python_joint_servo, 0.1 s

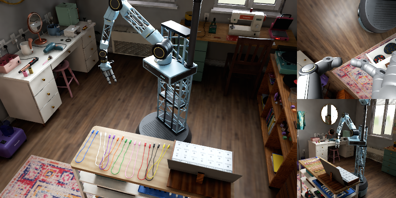R joints 64 46 10 119 -26 17 -121, 374 -454 119, 0 0 -100, 0 100 0, 20, tips 0 -23 158, 30 125 157, 0 20 160, -30 125 157. Torso joints 612. Base. Camera 1189 1318 1410, -46 -62 -63, -80 60 0
arm.servo_j([1.118, 0.810, 0.181, 2.072, -0.462, 0.297, -2.116])
arm.gripper.move(0.020)
arm.move_thumb(0.000, -0.023, 0.158)
arm.move_index(0.030, 0.125, 0.157)
arm.move_middle(0.000, 0.020, 0.160)
arm.move_ring(-0.030, 0.125, 0.157)
torso.move(0.612)
base.move(0.000, 0.000, 0.000)

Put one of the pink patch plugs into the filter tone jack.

arm.servo_j([1.065, 0.801, 0.151, 2.107, -0.428, 0.263, -2.035])
arm.gripper.move(0.024)
arm.move_thumb(0.000, -0.025, 0.158)
arm.move_index(0.030, 0.126, 0.156)
arm.move_middle(0.000, 0.023, 0.160)
arm.move_ring(-0.030, 0.126, 0.156)
